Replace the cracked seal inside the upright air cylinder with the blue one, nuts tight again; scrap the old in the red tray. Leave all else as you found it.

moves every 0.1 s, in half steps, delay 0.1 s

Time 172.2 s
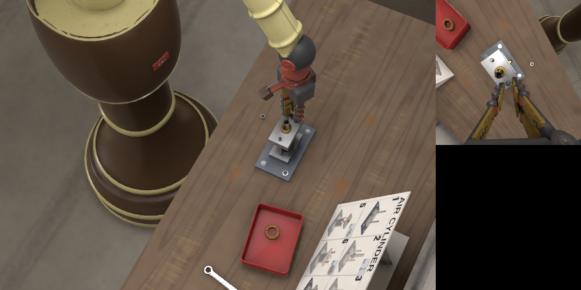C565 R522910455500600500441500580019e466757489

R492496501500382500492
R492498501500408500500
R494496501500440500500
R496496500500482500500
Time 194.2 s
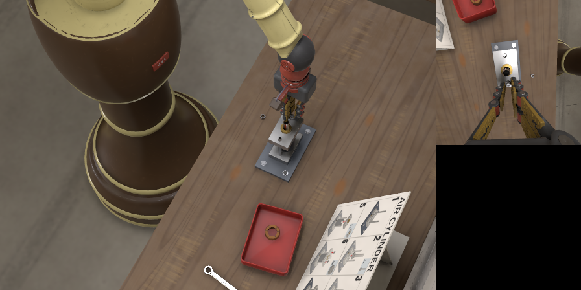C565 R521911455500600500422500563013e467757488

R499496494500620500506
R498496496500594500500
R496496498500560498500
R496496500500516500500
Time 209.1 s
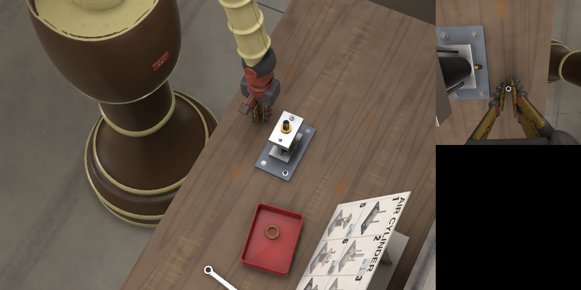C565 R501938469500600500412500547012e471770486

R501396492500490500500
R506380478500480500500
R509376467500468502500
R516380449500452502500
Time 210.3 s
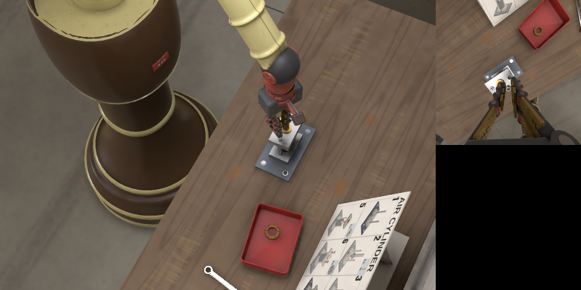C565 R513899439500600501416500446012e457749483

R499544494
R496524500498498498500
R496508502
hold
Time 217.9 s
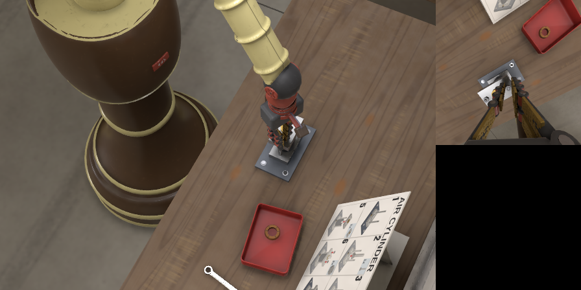C565 R513910438500600500416500446015e462757478

R492498499500604498500
R490498499500622500500
R490498501500624500500
R490498503500624500500
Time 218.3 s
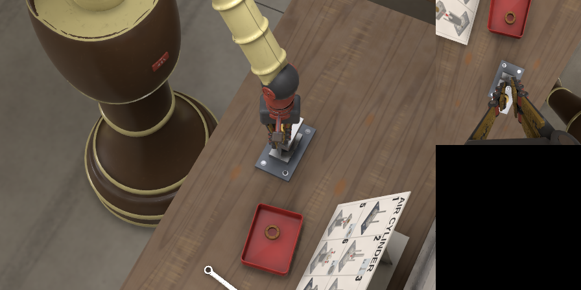C565 R512910438500600500404500527014e461757478

R492498503500618500515
R492498503500592500505
R494498503500560500500
R496498502500518500500
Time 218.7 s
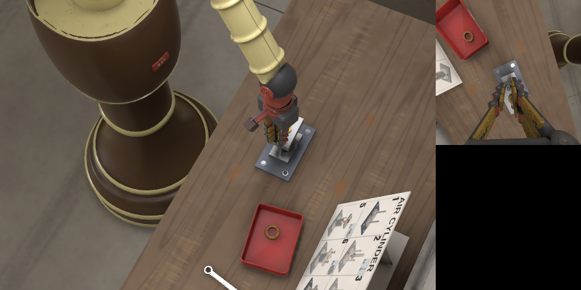C565 R511910438500600499439501579014e461757479

R498498500500478500500
R500496496500432500500
R502494496500396500500
R502496496500378500500
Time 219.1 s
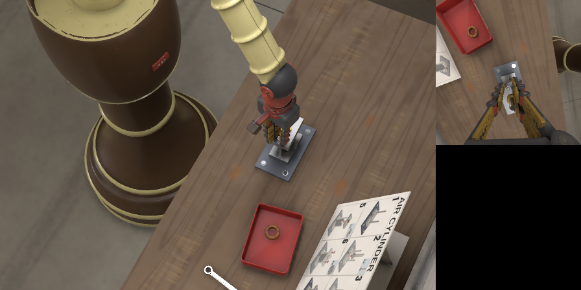C565 R511910438500600499420501560019e461757479

R504496498500376500500
R504496500500376500500
R504496502500382500491
R502498502500406500500
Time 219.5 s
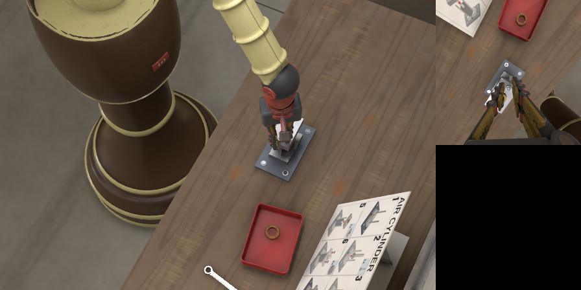C565 R513910438500600500406500466019e462757478

R500498500500438500500
R498496500500468500500
R498496500
hold
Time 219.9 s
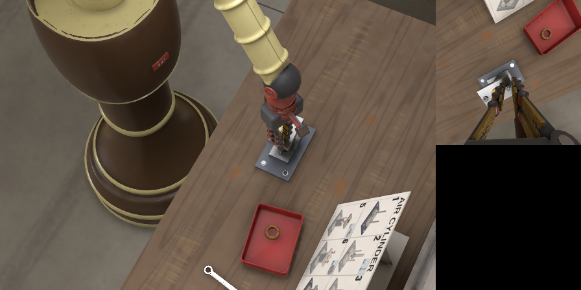C565 R513910438500600500420500440013e462757478

hold
hold
hold
R496496500500514500500
R496496500500534500500
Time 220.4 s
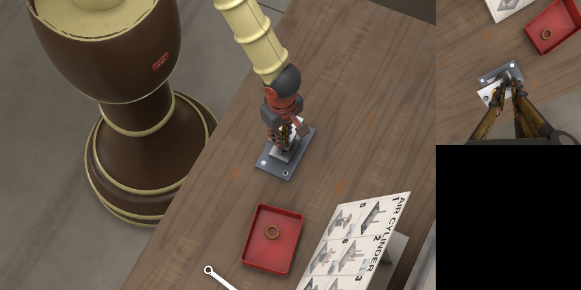C565 R513910438500600500419500441013e462757478

R494496499500572500500
R492496499500604498500
R490496499500620498500
R490496501500624500500
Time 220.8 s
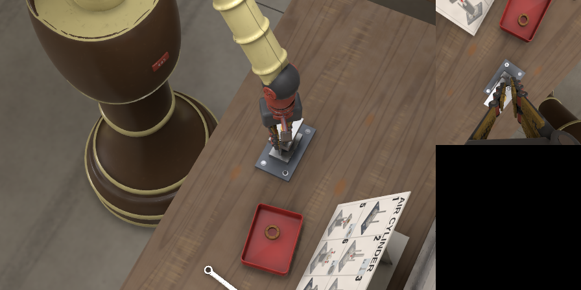C565 R512910438501600500400501494013e462757478

R490498503500624500500
R492498503500618500506
R492496503500594500500
R494496503502560500500
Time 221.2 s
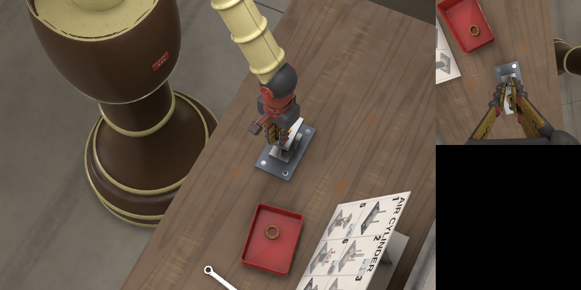C565 R511910438500600499430501572013e461757479

R496498502502516500500
R498498498500478500500
R500496496500432500500
R502496496500396500500
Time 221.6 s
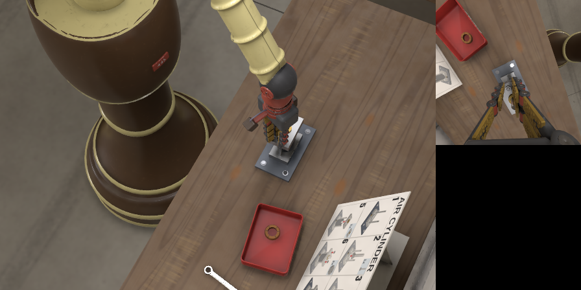C565 R511910438500600500433500574019e461757478

R502496498500380500500
R504498498500376500500
R504496500500376500500
R504496500500382500491
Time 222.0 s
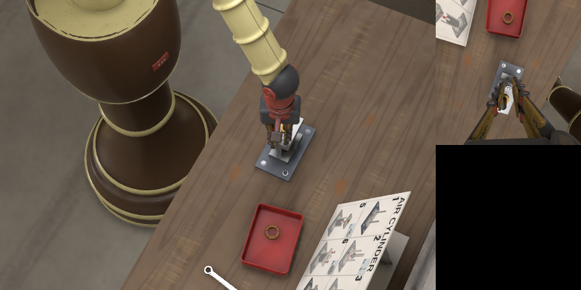C565 R512910438500600500400500497019e462757478

R502496502500406500500
R500498502500440500500
R498496500500484498500
R496496500500522498500
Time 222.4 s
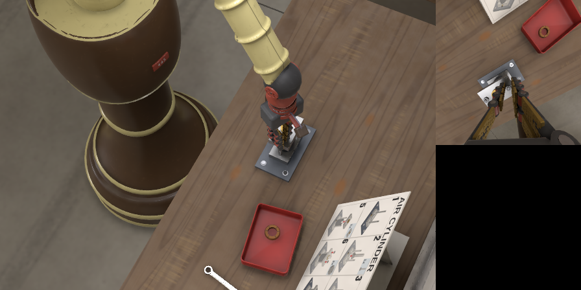C565 R513910438500600500417500444014e462757478

R494496498500568498500
R492496497500604500500
R490496499500620500500
R490496501500622500500
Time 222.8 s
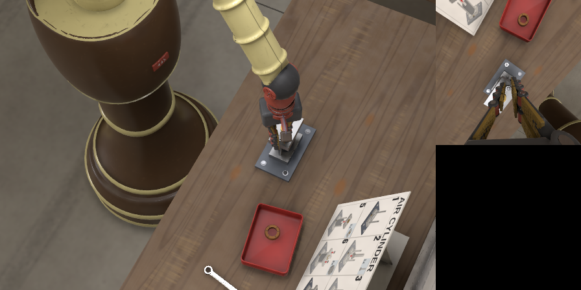C565 R512910438500600500400500505014e462757478

R490496501500624500500
R490496503500620500515
R492496503500594500505
R494496503500560500500
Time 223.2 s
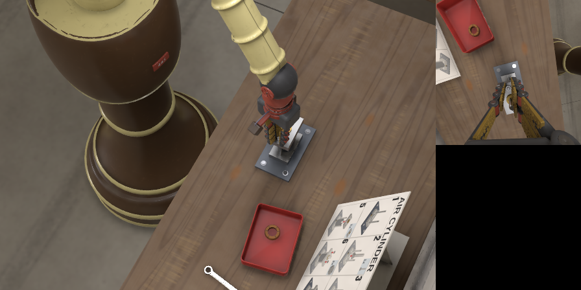C565 R511910438500600500430500572014e461757478

R496496502500516500500
R496496500500478500500
R498496498500432500500
R502498496500396500500
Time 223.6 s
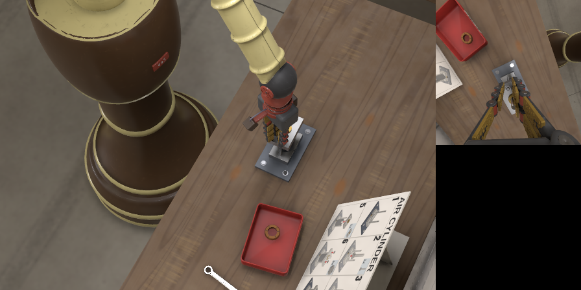C565 R511910438500600500427500568019e461757479

R504498496500378500500
R504498498500376500500
R504496500500376500500
R504496500500382500491
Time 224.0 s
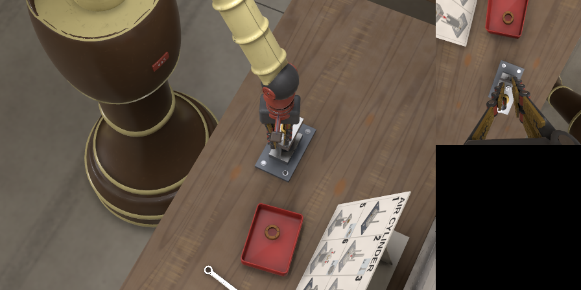C565 R512910438500600500400500498019e462757478

R502496500500406500500
R500496502500440500500
R498496502500484500500
R496496500500522500500
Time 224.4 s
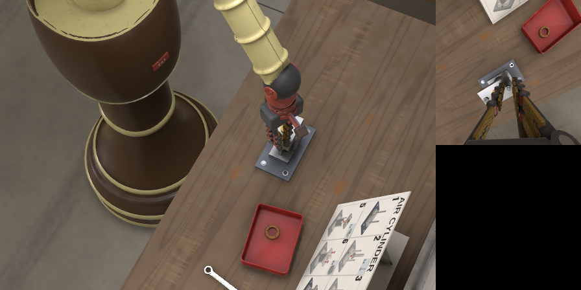C565 R513910438500600500418500443019e462757478

R494498498500568500500
R492498497500604498500
R490498499500620498500
R490498501500624500500
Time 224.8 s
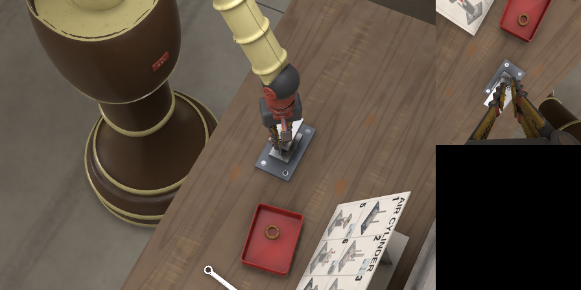C565 R512910438501600500400500494013e462757478

R490498501500624500500
R492498503500618500506
R492496503500594500500
R494496503500560500500
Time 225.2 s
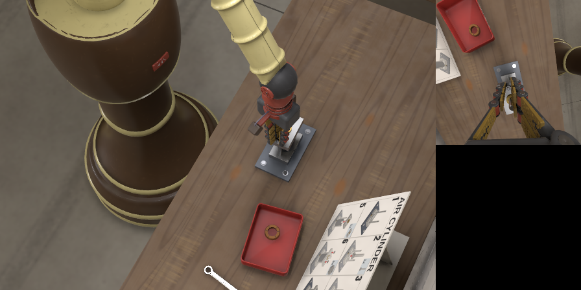C565 R511910438500600500430501571013e461757478

R496496502500518500500
R498496500500478500500
R500496496500432500500
R502498496500396500500
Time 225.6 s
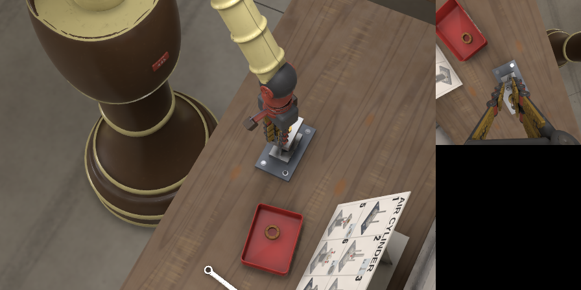C565 R511910438500600499433500574019e461757479

R502498496500378500500
R502498498500376500500
R504496500500376500500
R504496502500382500492
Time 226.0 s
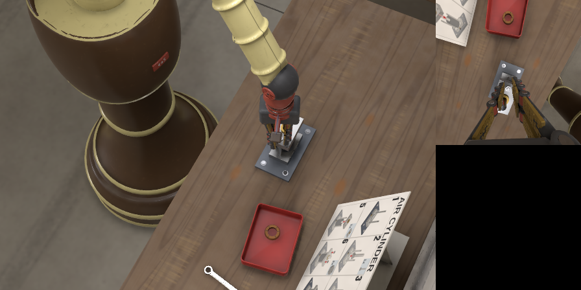C565 R512910438500600500401500486019e462757478

R502496502500406500500
R500496500500440500500
R498496500500484500500
R496496500500522500500
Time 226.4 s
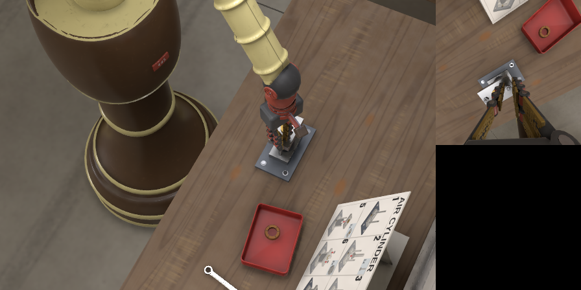C565 R513910438500600500417500444015e462757478

R494498499500568500500
R492498499500604500500
R490498499500620498496
R490498501500624498505
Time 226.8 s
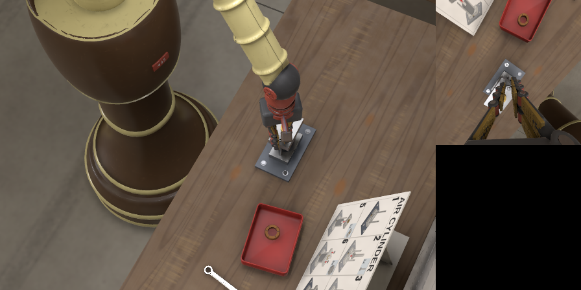C565 R512910438500600500400500494014e462757478

R490498503500624500500
R492498503500618500514
R492498503500592500505
R494498503502560500500
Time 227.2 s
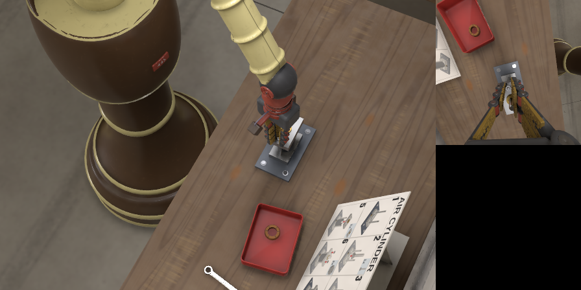C565 R511910438500600499430501572014e461757479

R496498502502518500500
R496496500500478500500
R500496498500432500500
R502496496500396500500
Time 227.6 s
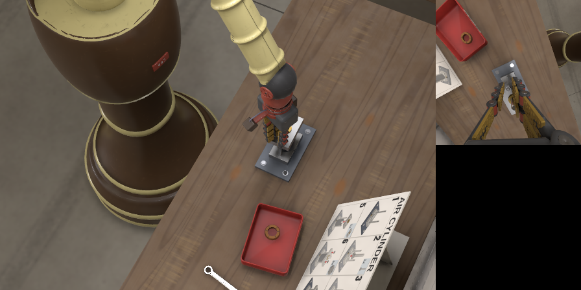C565 R511910438500600500433500574019e461757478

R504496496500378500500
R504496496500376500500
R504496500500376500500
R504498502500382500491
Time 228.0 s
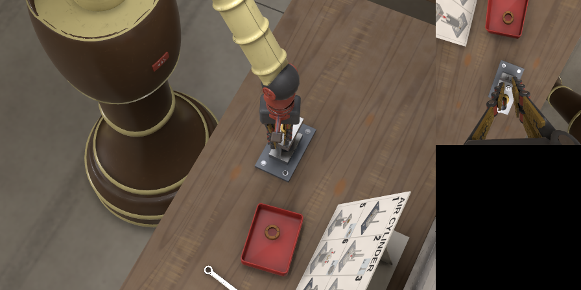C565 R512910437500600500400500497019e462757478

R502496502500406500500
R500496500500438500500
R498496500500470500500
R498496500500490498500
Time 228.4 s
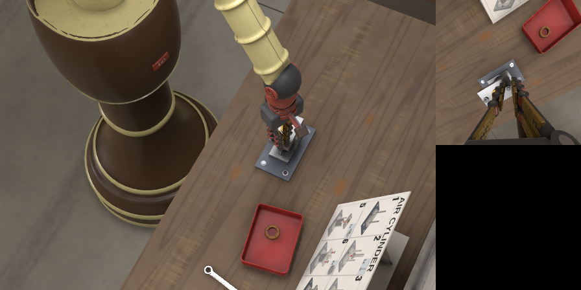C565 R513910438500600500419500442014e462757478

hold
R498496500500500500500
hold
hold
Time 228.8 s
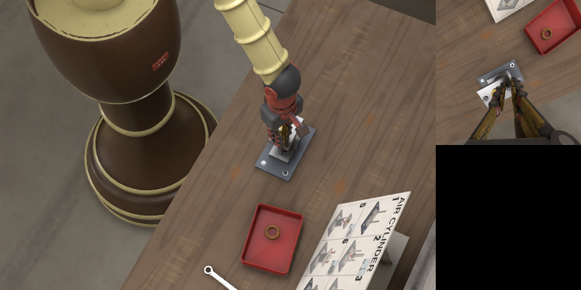C565 R513910438500600500420500440013e462758478

R496496500500514498500
R496496500500534498500
R494496498500572500500
R492496497500604500500
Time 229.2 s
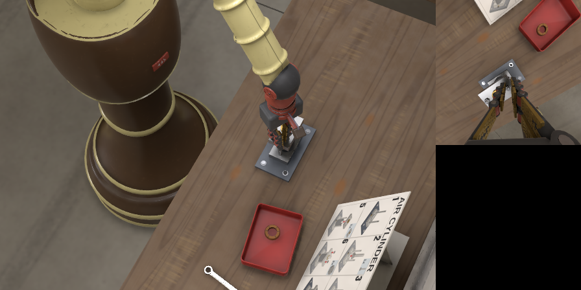C565 R513910438501600500411500455013e462757478

R490496499500620500500
R490496501500624500500
R490496501500624500500
R490496503500618500506
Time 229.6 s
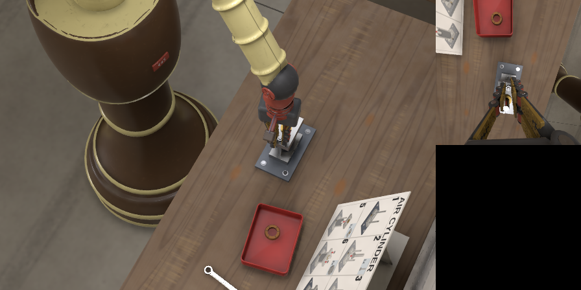C565 R512910438500600500407500538013e461757478

R492496503500592500500
R494496503500560500500
R496496502500518500500
R496496500500478500500
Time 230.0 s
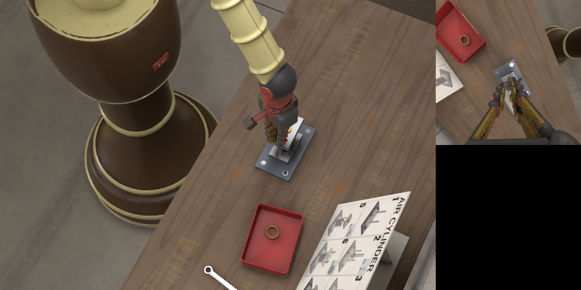C565 R511910438500600500443500582014e461757478

R500498498500432500500
R502498496500396500500
R504498496500378500500
R504496498500376500500
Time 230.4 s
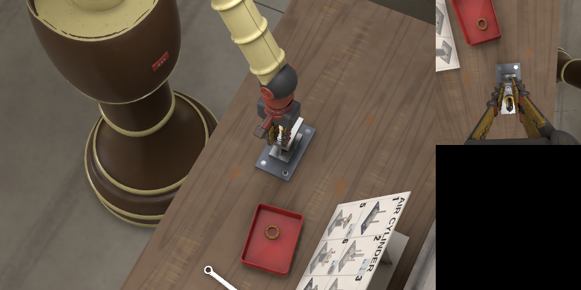C565 R512910438500600500409501541019e461757478

R502496500500376500500
R502496500500382500492
R502498502500408500500
R502498502500440500500
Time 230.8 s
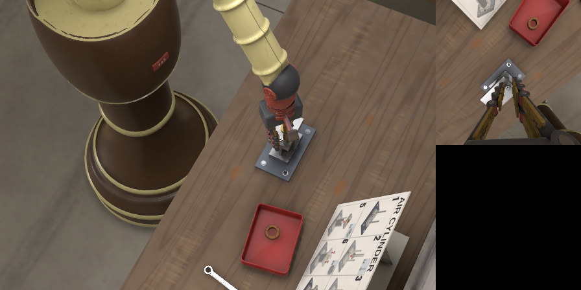C565 R513910438500600500409500458019e462757478

R498496500500482500500
R496496498500522500500
R494496498500568498500
R492496497500604498495
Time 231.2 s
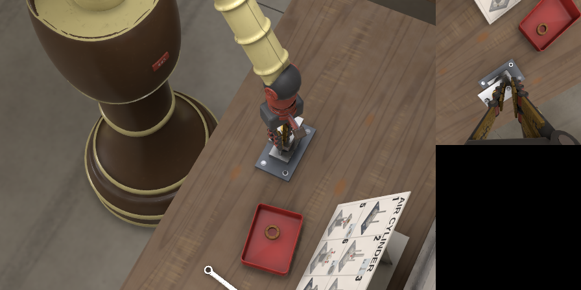C565 R513911438500600500407500463014e462758478

R490496499500622500500
R490496499500624500500
R490496501500624500500
R490496503500618500515
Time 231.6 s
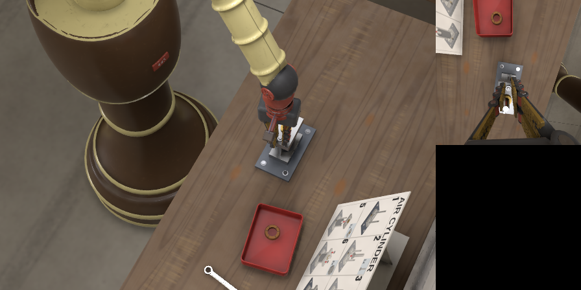C565 R512911438501600500408501538014e461757478

R492496503500592500505
R494496501500560500500
R494496499500518500500
R496496500500478500500
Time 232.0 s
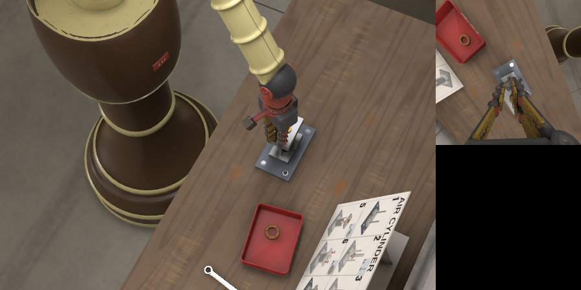C565 R511911438501600500444501583017e461757478

R500496498500430502500
R504496498500396502500
R504498498500380500500
R502498498500376500500
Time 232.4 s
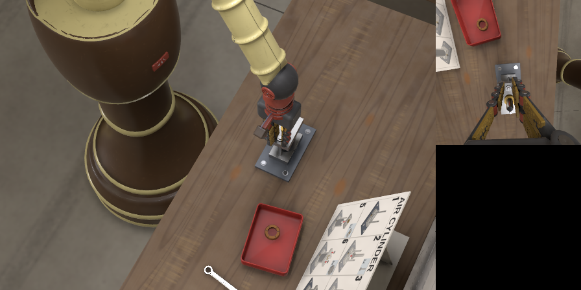C565 R512910438500600500409500541019e462757478

R502496500500376500500
R504496500500380500491
R502496502500406500500
R500496502500440500500
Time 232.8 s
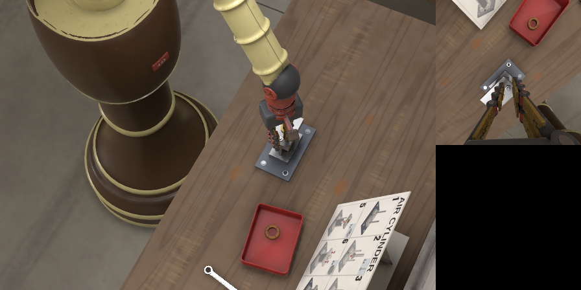C565 R513910438500600500412500452019e462758478

R498496500500484500500
R496498500500522500500
R494498498500568498500
R492498497500604498500
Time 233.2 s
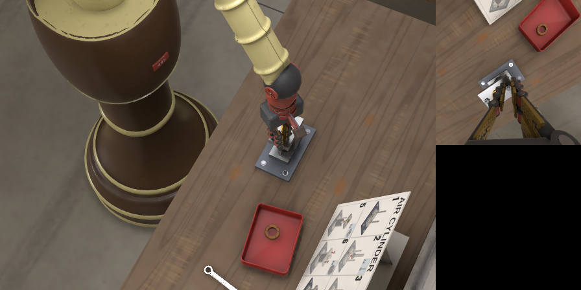C565 R513910438500600500411500454013e462758478

R490498499500622498500
R490498501500624500500
R490498501500624500500
R490498503500618500506
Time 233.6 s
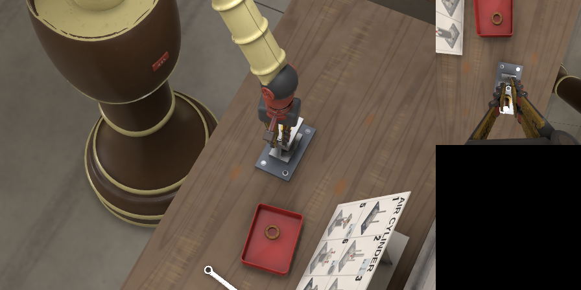C565 R512910438500600500407501538013e462757478

R492498503500594500500
R494498503500560500500
R496496502502518500500
R496496500502478500500
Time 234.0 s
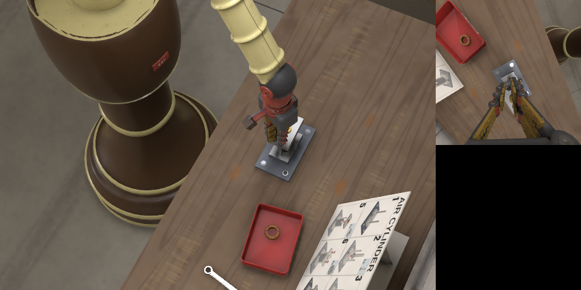C565 R511911438500600499443501582015e461757479

R500496496500432500500
R502498496500396500500
R504496496500378500500
R504496498500376500500
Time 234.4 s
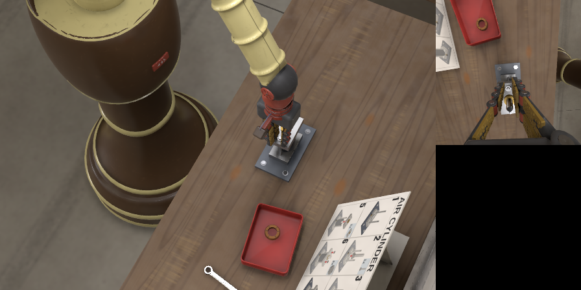C565 R512911438500600500405500531019e462757478

R504496500500376500500
R504498502500382500492
R502496500500406500500
R500496500500440498500
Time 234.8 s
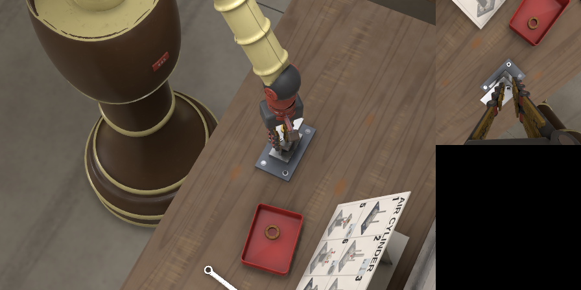C565 R513911438500600500409500458019e462758478

R498496500500484498500
R496496500500522500500
R494496499500568500500
R492496499500604500500
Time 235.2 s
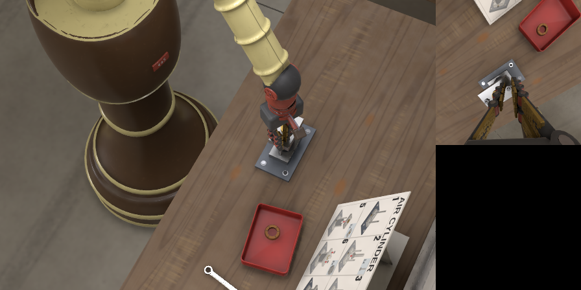C565 R513911438500600500411500454014e462758478

R490496501500620500496
R490496501500624500505
R490496503500624500500
R492496503500618500515
